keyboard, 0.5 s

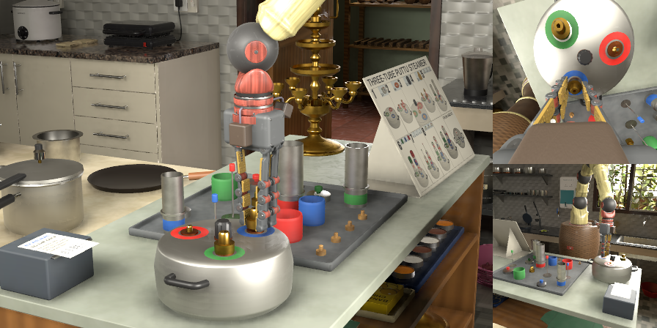R 10 442 1302, 1 100 0, -80 0 60, 30. Base. Camera 571, 0 26 96, 100 1 0

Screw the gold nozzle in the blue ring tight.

> i1 e58 x5
